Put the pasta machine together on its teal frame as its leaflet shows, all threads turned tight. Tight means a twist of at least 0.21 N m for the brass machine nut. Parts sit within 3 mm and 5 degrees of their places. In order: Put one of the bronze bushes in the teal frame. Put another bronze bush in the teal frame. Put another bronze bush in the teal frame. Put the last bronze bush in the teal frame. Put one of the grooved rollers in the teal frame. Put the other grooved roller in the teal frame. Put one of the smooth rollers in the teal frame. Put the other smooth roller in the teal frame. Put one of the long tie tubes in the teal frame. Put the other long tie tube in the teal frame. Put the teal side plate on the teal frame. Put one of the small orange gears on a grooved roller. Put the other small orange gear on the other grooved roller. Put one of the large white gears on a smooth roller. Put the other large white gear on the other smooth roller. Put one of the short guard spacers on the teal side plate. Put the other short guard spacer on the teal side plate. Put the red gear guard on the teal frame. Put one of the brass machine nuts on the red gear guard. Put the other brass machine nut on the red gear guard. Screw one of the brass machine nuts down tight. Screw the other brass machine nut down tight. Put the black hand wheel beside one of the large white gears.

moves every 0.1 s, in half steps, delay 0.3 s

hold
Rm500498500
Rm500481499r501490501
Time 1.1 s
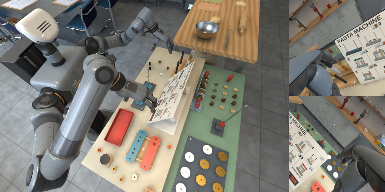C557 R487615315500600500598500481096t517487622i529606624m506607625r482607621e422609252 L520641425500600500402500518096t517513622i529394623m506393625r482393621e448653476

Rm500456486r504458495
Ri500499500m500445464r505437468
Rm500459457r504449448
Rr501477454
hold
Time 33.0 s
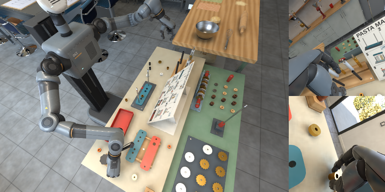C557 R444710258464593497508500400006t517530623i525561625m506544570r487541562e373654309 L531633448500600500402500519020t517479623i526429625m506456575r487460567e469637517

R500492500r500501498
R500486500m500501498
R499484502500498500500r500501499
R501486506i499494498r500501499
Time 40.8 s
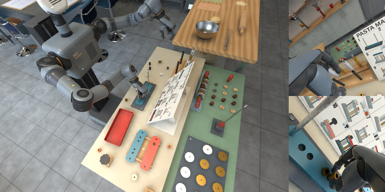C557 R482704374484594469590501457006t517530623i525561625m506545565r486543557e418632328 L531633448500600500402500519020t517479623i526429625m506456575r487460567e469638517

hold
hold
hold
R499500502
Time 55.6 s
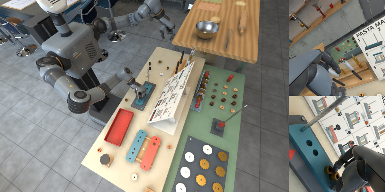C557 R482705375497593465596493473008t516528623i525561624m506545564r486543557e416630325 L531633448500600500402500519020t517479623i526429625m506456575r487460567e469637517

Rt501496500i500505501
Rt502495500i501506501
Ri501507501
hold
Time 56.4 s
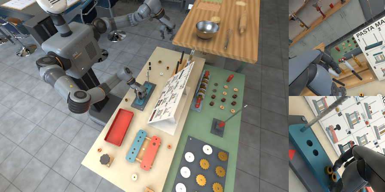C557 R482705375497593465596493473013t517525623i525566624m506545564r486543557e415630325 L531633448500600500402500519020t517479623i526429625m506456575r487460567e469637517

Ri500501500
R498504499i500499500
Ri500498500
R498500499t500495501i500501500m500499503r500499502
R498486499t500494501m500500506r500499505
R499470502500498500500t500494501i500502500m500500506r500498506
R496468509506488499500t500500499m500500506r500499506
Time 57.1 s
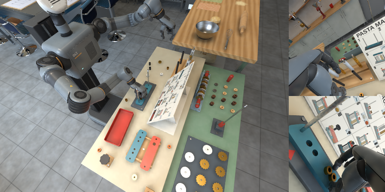C557 R482705375497593465596493473016t517524623i525568625m506545564r486542557e415630325 L531633448500600500402500519020t517479623i526429625m506456575r487460567e469637517

R495478516510478499500t500503500m500500505r500499505
R492488519514472500500m500500504e475484476
R493492522516468501500
R493494522518466502500t500501500
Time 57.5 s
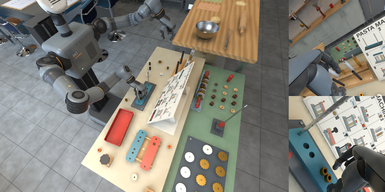C557 R482699376499594467598493479021t517520624i526570625m506544571r487540564e413627322 L531633448500600500402500519020t517479623i526429625m506456575r487460567e469637517

R491496521518466502500m500500501
R491494518517468504500
R487496516516468505500
R482498512517466506500
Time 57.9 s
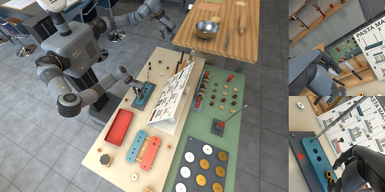C557 R480698381505598479600495503018t517522624i526570625m506544574r487540566e406624316 L531634448500600500402500519020t517479623i526429625m506456575r487460567e468637517

R476500508517468506500
R464504496516468505500
R453510484515466507500
R439516470515466510500e438462474
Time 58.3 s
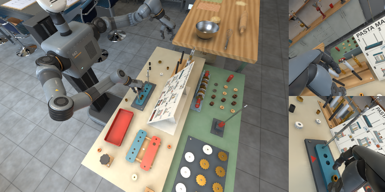C557 R477697385505600493596497527018t517522624i526570625m506544575r487540566e399622311 L531634448500600500402500519020t517479623i526429625m506456575r487460567e468637517

R429520459514468511500e440452482
R435518458511470512500
R449512465510472511500
R466508475508480510500
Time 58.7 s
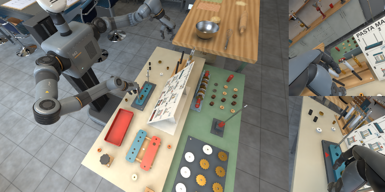C557 R465700381500600504586498551018t517522624i526570625m506544575r487540566e386615306 L531634448500600500402500519020t517479623i526429625m506456575r487460567e469637517

R479506484505486508500
R489504491e506480506
hold
hold
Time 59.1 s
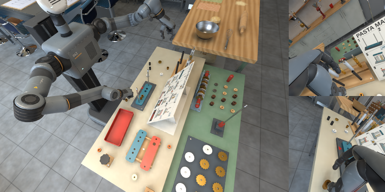C557 R455702375493599511576498565018t517522624i526570625m506544575r487540566e384603308 L531633448500600500402500519020t517479623i526429625m506456575r487460567e469637517

hold
R501514503t500504500i500497500
R501526503498500499500t499506500i499495500
R500530500i499495500
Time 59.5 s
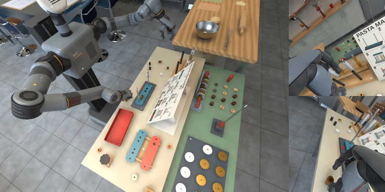C557 R454702374491599511575499567018t517522624i526570625m506544575r487540566e383603308 L531633448500600500402500519020t517479623i526429625m506456575r487460567e469637517

R498528499t500505500i500494500
R497516501500500500500t500505500i499494500
R500504500t500506500i499494500
Rt500501499i500498499
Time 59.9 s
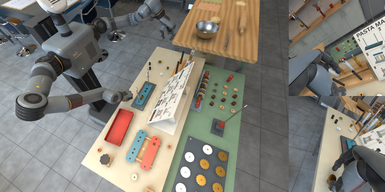C557 R454707374492599510575499567010t517528624i525565625m506544575r487540566e385609307 L531633448500600500402500519020t517479623i526429625m506456575r487460567e469637517

R500500500t501505498i500495498m500500499
Rt501509497i499492497m500500497r500500497
hold
Rm500500497r500500497
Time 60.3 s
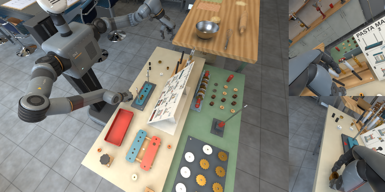C557 R454709375492599510574500567007t516530624i525562625m506544575r487540566e385609307 L531633448500600500402500519020t517479623i526429625m506456575r487460567e469637517

Rt502507498m500500497r500500497
Rm500500497r500500497
Rm500500497r500500497
R500498500
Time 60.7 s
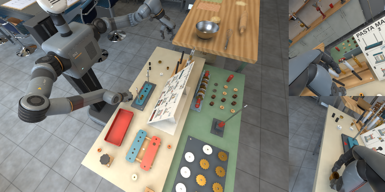C557 R454709375492599510574499567005t516531623i525561625m506544571r487540563e385610307 L531633448500600500402500519020t517479623i526429625m506456575r487460567e469637517

R500486500m500500497r500501497
R501472503500504500500
R508462513500514500500m500500497
R519454522500524500500m500500497r500501499
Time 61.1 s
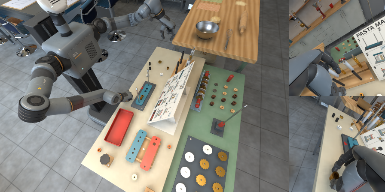C557 R454708375492599510575499567005t516531623i525561625m506544568r487540560e384608307 L531633448500600500402500519020t517479623i526429625m506456575r487460567e469637517

R533454531500532500500
R547462538500536500500
R559478541500536500500
R569492540500536500500e563538520
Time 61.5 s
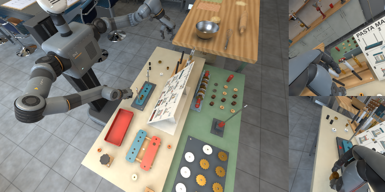C557 R457699378493599511583500556005t516531623i525561625m506544564r487542557e382611306 L531633448500600500402500519020t517479623i526429625m506456575r487460567e469637517

R572504540500538500500e571540527
R573510538499538497500e573542535
R573512538499536497500
R571512537501534498500
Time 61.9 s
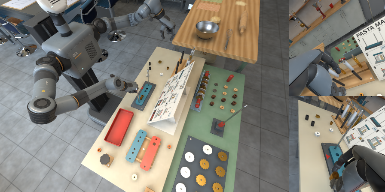C557 R471696386495599512595501532005t516531623i525561625m506544564r487542557e395619310 L531634448500600500402500519020t517479623i526429625m506456575r487460567e469637517

R563514531500530500500
R549514524498524499500
R531516515498516499500t503507499m500501500r500501499
R515518507
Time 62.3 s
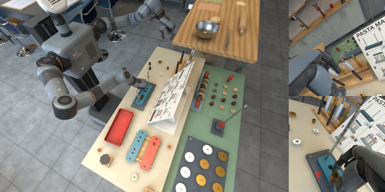C557 R487698394498599514600501505005t516531623i525561625m506544564r487542557e410627319 L531633448500600500402500519020t517479623i526429625m506456575r487460567e469637517

hold
R501504498
R500500500501502498500
hold
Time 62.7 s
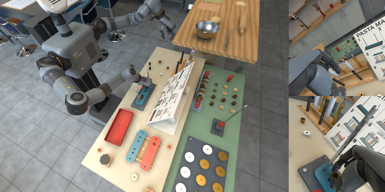C557 R493702397499599513600501495006t517531624i525561625m506545564r486543556e414630323 L531634448500600500402500519020t517479623i526429625m506456575r487460567e469637517

hold
R499504497
R500508496
R499510497
